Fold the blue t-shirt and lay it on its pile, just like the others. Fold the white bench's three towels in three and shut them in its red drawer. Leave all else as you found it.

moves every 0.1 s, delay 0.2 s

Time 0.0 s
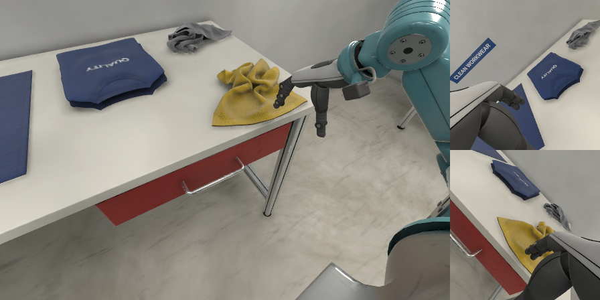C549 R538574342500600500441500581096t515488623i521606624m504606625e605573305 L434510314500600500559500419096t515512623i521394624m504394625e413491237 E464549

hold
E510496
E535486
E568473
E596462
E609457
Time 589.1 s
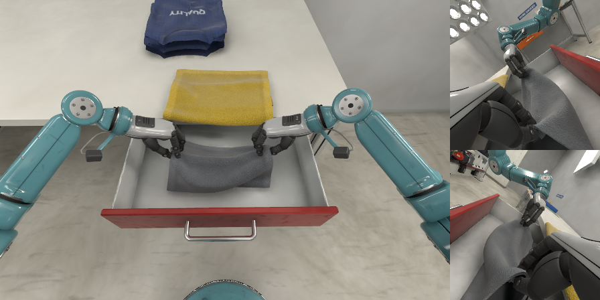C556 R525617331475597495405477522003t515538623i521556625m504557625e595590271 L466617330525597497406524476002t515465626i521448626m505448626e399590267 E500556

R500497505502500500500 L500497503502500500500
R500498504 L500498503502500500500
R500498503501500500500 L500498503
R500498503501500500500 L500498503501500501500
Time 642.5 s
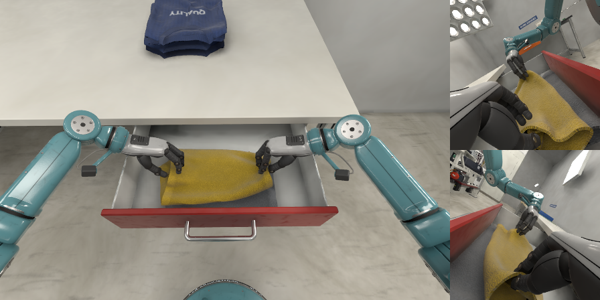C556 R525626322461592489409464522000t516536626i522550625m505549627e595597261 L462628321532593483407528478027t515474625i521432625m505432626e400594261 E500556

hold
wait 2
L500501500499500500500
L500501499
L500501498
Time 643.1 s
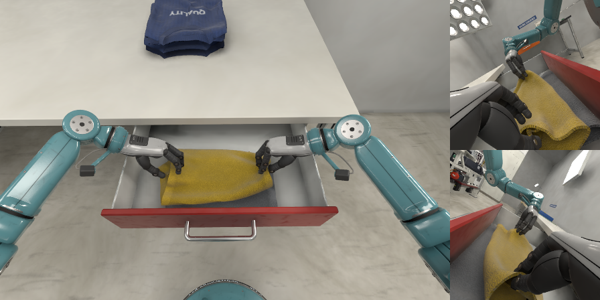C556 R525626322461592489409464522000t516536626i522550625m505549627e595597261 L462628321532593482406528478031t515476625i521430625m505430626e400594261 E500556

L500501498
L500502499
L500502499t501501500i500499500
L500502498
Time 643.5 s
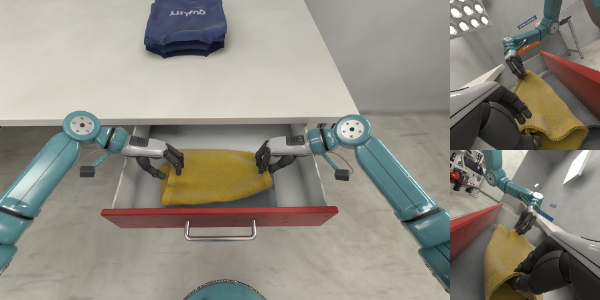C556 R525626322461592489409464522000t516536626i522550625m505549627e595597261 L462629320532593482406527478031t515476625i521430625m505430626e399594261 E500556

L500501497
L500502497t500501500
L500502497499500499500m500499500
L500502497
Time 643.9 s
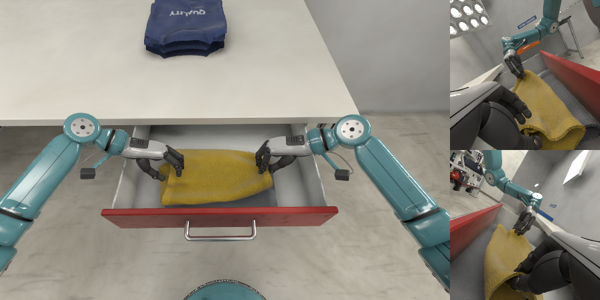C556 R525626322461592489409464522000t516536626i522550625m505549627e595597261 L462629320532593482406527478032t515477624i521429625m505430626e399594260 E500556

L500502497t500501500i500499500
L500503498
L500503498500500499500t500501500m500499500
L501503497499500498500
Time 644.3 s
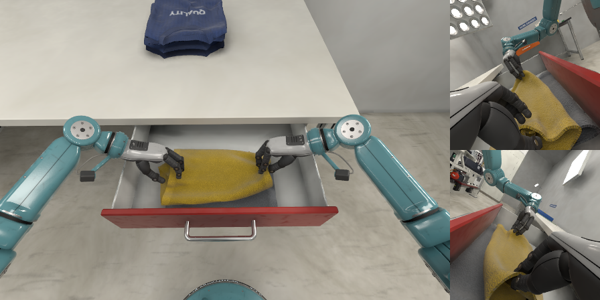C556 R525626322461592489409464522000t516536626i522550625m505549627e595597261 L462630318532593481407528478033t515477624i521429625m505429626e399595259 E500556

L501503497499500498500t500501500i500499500
L501503498500500498500
L501502498500500498500t500501500m500499500
L501502498499500498500
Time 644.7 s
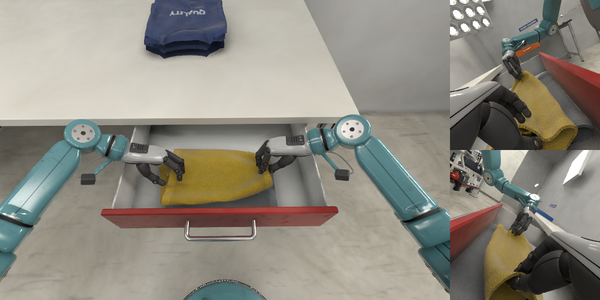C556 R525626322461592489409464522000t516536626i522550625m505549627e595597261 L462632317535592480407530478035t515478624i521428625m504428626e400596258 E500556

L501501499499500498500
L503501499500500498500
L504500499500500498500
L505500500500499498500
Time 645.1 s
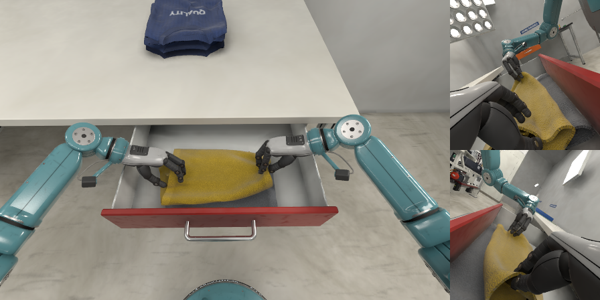C556 R525626322461592489409464522000t516536626i522550625m505549627e595597261 L463632317537591479408532477036t515479624i521428625m504427626e400596257 E500556

L506500501501499498500
L507500500
L506500500500500499500m500501500
L506500500500500499500
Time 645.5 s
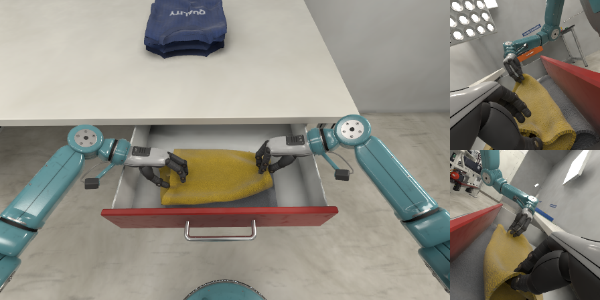C556 R525626322461592489409464522000t516536626i522550625m505549627e595597261 L465632317540589480409536477037t515479624i521428625m504427626e401597257 E500556

L505500500500500499500
L504500500500500499500
L504500500500499499500t500499500i500501500
L504499500
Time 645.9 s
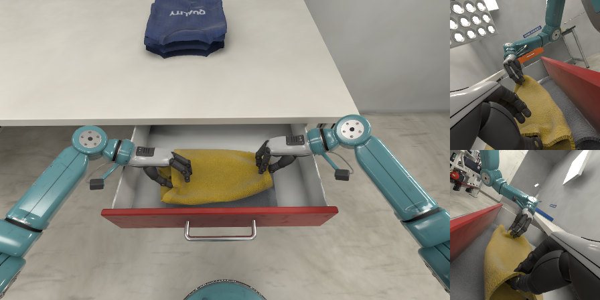C556 R525626322461592489409464522000t516536626i522550625m505549627e595597261 L468632317541589480410537477036t515479624i521428625m504428626e402598257 E500556

L503499500500500499500
L503500500
L503500500500500499500
L503500500
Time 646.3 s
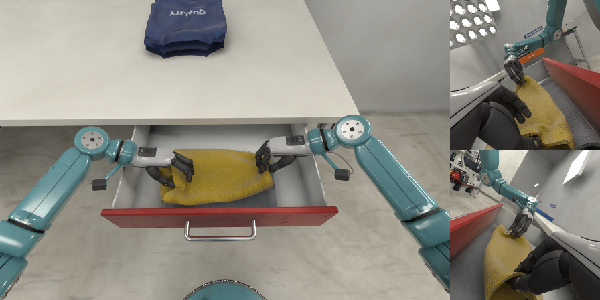C556 R525626322461592489409464522000t516536626i522550625m505549627e595597261 L469632317542588481410538476035t515478624i521428625m504428626e403598257 E500556

L502500499
L502500499
L502499500
L502499500501500499500
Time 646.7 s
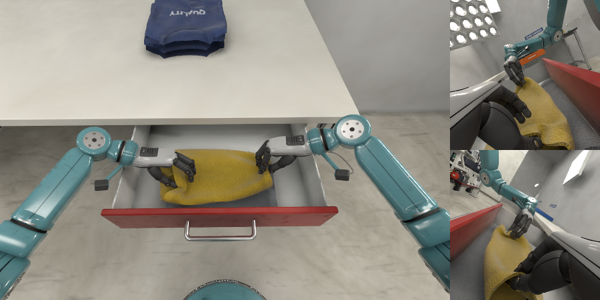C556 R525626322461592489409464522000t516536626i522550625m505549627e595597261 L470632316543588481411539476035t515478624i521428625m504428626e404599257 E500556

hold
hold
hold
L500500500
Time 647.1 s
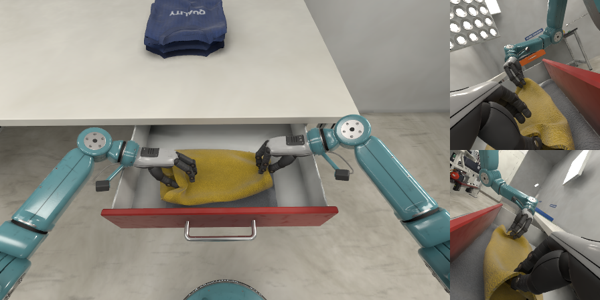C556 R525626322461592489409464522000t516536626i522550625m505549627e595597261 L471632316544588481411540477035t515478624i521428625m504428626e404599256 E500556

L500499500m500501500
L500498500500499499500
L500497500
L501496500501500498500
L501495501501500498500t500499500m500501500
L501495500501499498500i500501500
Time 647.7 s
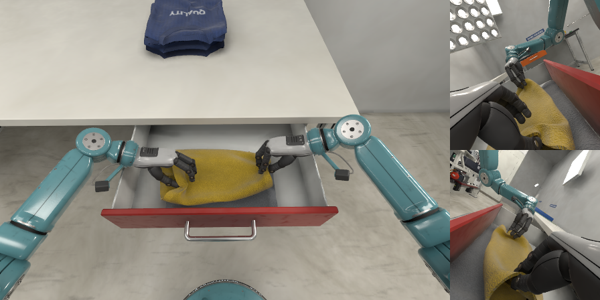C556 R525626322461592489409464522000t516536626i522550625m505549627e595597261 L471631316545588482412540476034t515478624i521428625m505429626e404599256 E500556

L501495500501499498500i500501500
L502496500502500498500t500499500i500501500
L502496500
L502496499501499499500
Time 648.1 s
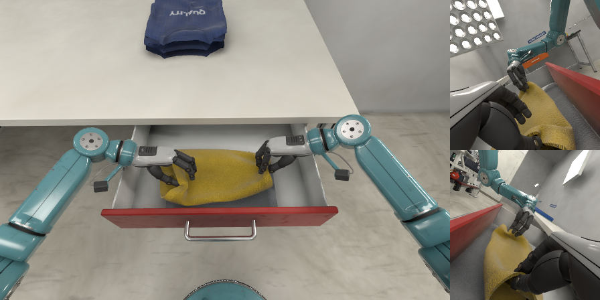C556 R525626322461592489409464522000t516536626i522550625m505549627e595597261 L471629317548586484413543476033t515477624i521429625m505430626e403599255 E500556

L501497500501499499500t500499500m500501500
L501498500i500501500
L501499500500500499500
hold
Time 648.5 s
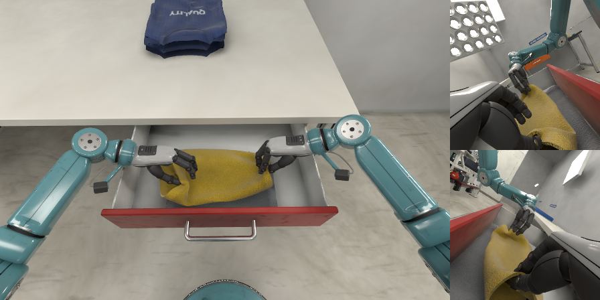C556 R525626322461592489409464522000t516536626i522550625m505549627e595597261 L472627317549586486414545476032t515477624i521430625m505430626e403599255 E500556

Lm500499500
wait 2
L499500500
L498500500500500501500
L497500500
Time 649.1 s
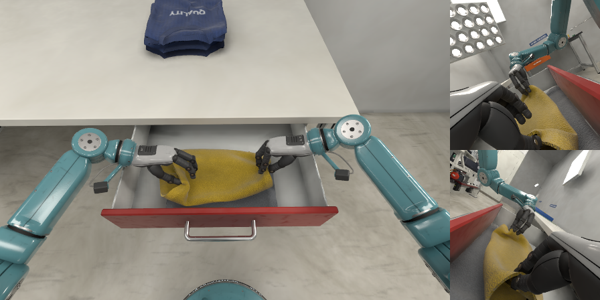C556 R525626322461592489409464522000t516536626i522550626m505549627e595597261 L472627317550585486414546476031t515476624i521430625m505430626e404600254 E500556

L496500500499501501500i500499500
L495500499499501502500
L494500499499501503500t500501500
L494501500499501503500
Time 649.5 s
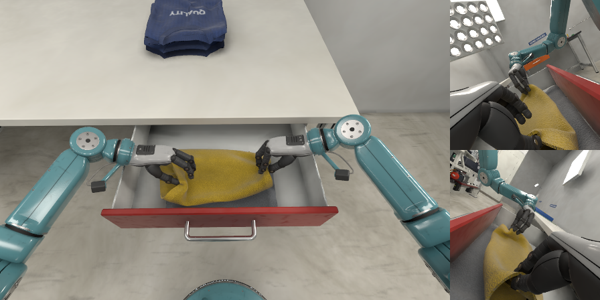C556 R525626322461592489409464522000t516536626i522550626m505549627e595597261 L471627316548586485413544477032t515476624i521430625m505430626e403599255 E500556

L493501500498501503500m500499500
L493502500498501503500
L493502499499501504500i500499500
L493503499499501504500
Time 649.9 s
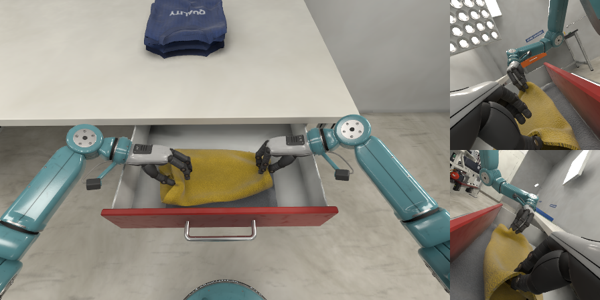C556 R525626322461592489409464522000t516536626i522550626m505549627e595597261 L468627316544588482411540477033t515477625i521430625m505429626e401598256 E500556

L494503498498501503500t500501500m500499500
L495504498498500503500
L496504498499500503500i500499500
L498504498499501502500
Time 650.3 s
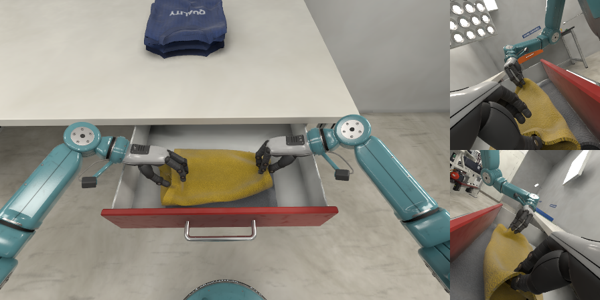C556 R525626322461592489409464522000t516536626i522550626m505549627e595597261 L465629315540589480409535477034t515478624i521429625m505428626e400597256 E500556

L498504498499501501500
L499504499499500501500
L499503499499500501500
hold
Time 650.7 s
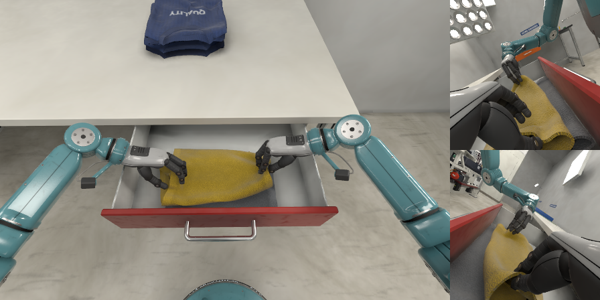C556 R525626322461592489409464522000t516536626i522550626m505549627e595597261 L464631314537590478408532477035t515478624i521428625m504428626e399596256 E500556

hold
L500500500
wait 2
L499500501
L498499501501500501500
L497498502
L497497504502500501500
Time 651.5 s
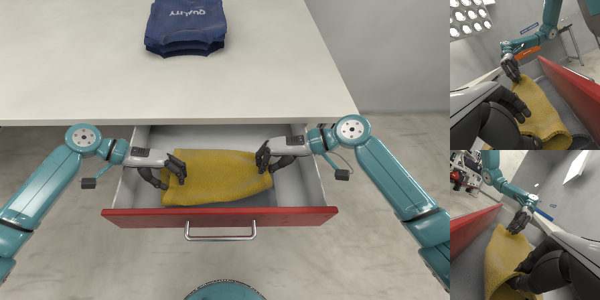C556 R525626322461592489409464522000t516536626i522550626m505549627e595597261 L464631314536590478408532477035t515478624i521428625m504428626e399596257 E500556

L497497505502500501500
L497498506502500501500
L498498507502500501500
L499499508503500500500
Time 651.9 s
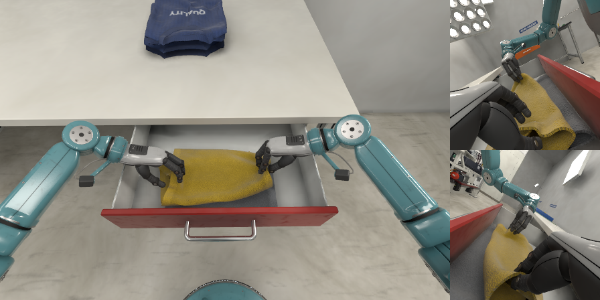C556 R525626322461592489409464522000t516536626i522550626m505549627e595597261 L462630316535592480407530478035t515478624i521428625m504428626e399595258 E500556

L500499508
L500499508502499500500
L500499507502499501500
L500500506
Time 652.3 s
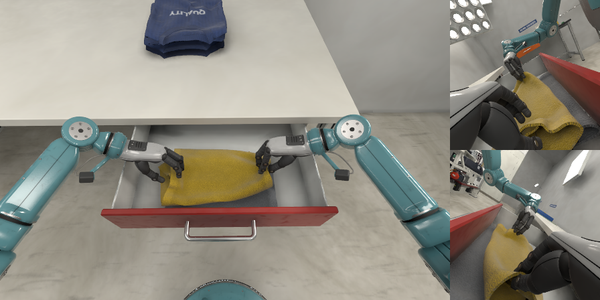C556 R525626322461592489409464522000t516536626i522550626m505549627e595597261 L462630320535592483407531479035t515478624i521428625m504428626e400595259 E500556

L500500505501500500500
L500500504
hold
hold
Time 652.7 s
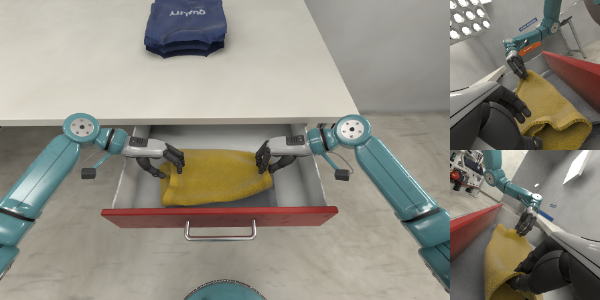C556 R525626322461592489409464522000t516536626i522550626m505549627e595597261 L462630322534593485407531479035t515478624i521428625m504428626e400595260 E500556

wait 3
L500499501501500499500
hold
L501499501
L501500501500500499500
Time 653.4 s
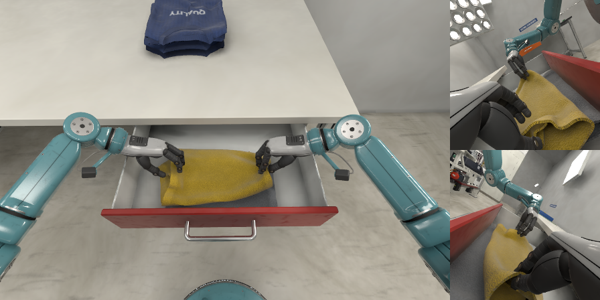C556 R525626322461592489409464522000t516537626i522550626m505549627e595597261 L462629323535593486407532479035t515478624i521428625m504428626e400595261 E500556

L501500502
L501499502500500499500
L502499501500500499500
L502499501500500499500
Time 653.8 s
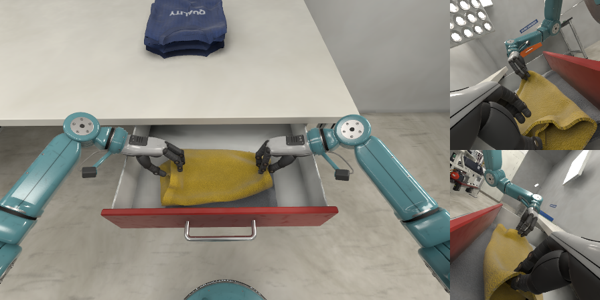C556 R525626322461592489409464522000t516537626i522550626m505549627e595597261 L462629323536592486408533479035t515478624i521428625m504428626e401595261 E500556

L502500501500500498500
L503500502
L503500501500500498500
L503500501
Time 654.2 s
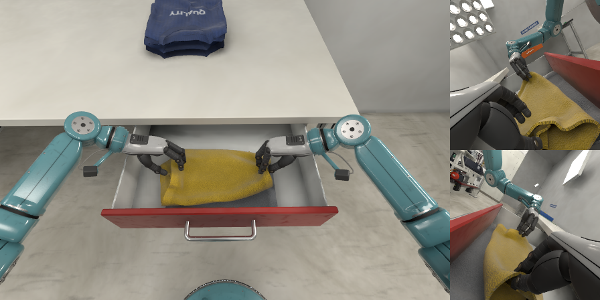C556 R525626322461592489409464522000t516537626i522550626m505549627e595597261 L463629324538591486409535479035t515478624i521428625m504428626e402595262 E500556

L503500500500500498500
L504500500501500498500i500501500
L505501500
L505501501500499498500m500501500
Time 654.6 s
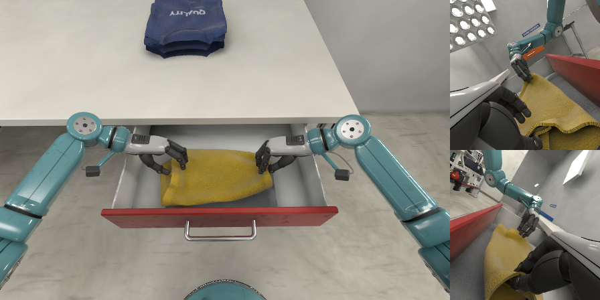C556 R525626322461592489409464522000t516537626i522550626m505549627e595597261 L464629324540591486409537479035t515478624i521428625m504428626e403596262 E500556

L505501501500499498500
L505500500500500498500t500499500
L506500500500500498500
L506500500501500498500i500501500
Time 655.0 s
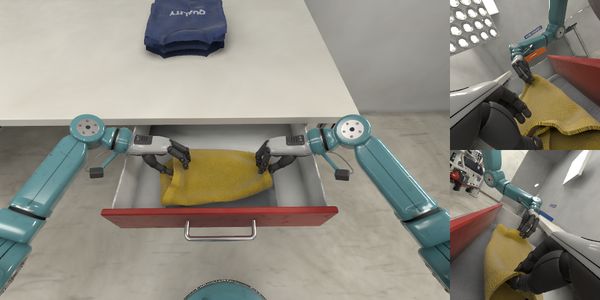C556 R525626322461592489409464522000t516537626i522550626m505549627e595597261 L466629325543590487411539479035t515478624i521429625m505429626e404597261 E500556

L505501500501499498500
L505500499500499498500m500501500
L505500499
L504500499500500499500
